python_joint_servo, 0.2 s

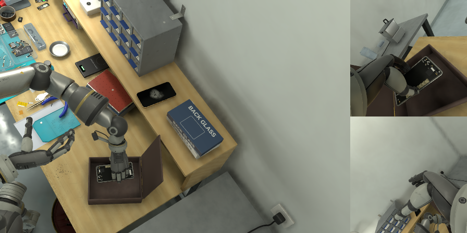R joints 94 18 -52 126 -144 66 -35, 468 141 636, 5 100 0, 100 -5 -3, 81, tips 13 -10 103, 18 89 104, 3 90 105, -11 90 102, -24 88 86. L joints 61 52 -64 76 102 -57 -62, 598 273 93, -1 0 -100, -36 93 1, 50, tips 13 -8 105, 18 -70 106, 3 -72 106, -11 -65 102, -23 -67 92. Torso joints 248. Camera 705 -232 1466, 4 50 -86, 97 19 16
right.servo_j([1.634, 0.320, -0.904, 2.207, -2.522, 1.159, -0.613])
right.gripper.move(0.081)
right.move_thumb(0.013, -0.010, 0.103)
right.move_index(0.018, 0.089, 0.104)
right.move_middle(0.003, 0.090, 0.105)
right.move_ring(-0.011, 0.090, 0.102)
right.move_little(-0.024, 0.088, 0.086)
left.servo_j([1.066, 0.916, -1.113, 1.319, 1.781, -0.998, -1.086])
left.gripper.move(0.050)
left.move_thumb(0.013, -0.008, 0.105)
left.move_index(0.018, -0.070, 0.106)
left.move_middle(0.003, -0.072, 0.106)
left.move_ring(-0.011, -0.065, 0.102)
left.move_little(-0.023, -0.067, 0.092)
torso.move(0.248)

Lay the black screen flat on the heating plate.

right.servo_j([1.638, 0.319, -0.903, 2.208, -2.520, 1.162, -0.613])
left.servo_j([1.056, 0.997, -1.140, 1.410, 1.755, -0.879, -0.920])
left.gripper.move(0.035)
left.move_thumb(0.013, -0.021, 0.104)
left.move_index(0.018, -0.065, 0.105)
left.move_middle(0.003, -0.066, 0.105)
torso.move(0.247)
